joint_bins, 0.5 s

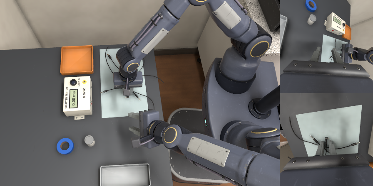R joints -16 53 -1 90 -18 43 113, 502 -50 18, -1 10 -99, 99 12 0, 15. L joints 16 19 22 127 72 -1 123, 472 120 147, 57 -40 -72, 14 -82 56, 40. Torso joints 508. Camera 471 361 919, -2 -42 -91, -100 -7 5

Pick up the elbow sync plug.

130 129 128 128 128 127 126 1 128 128 128 128 128 128 128 93 128
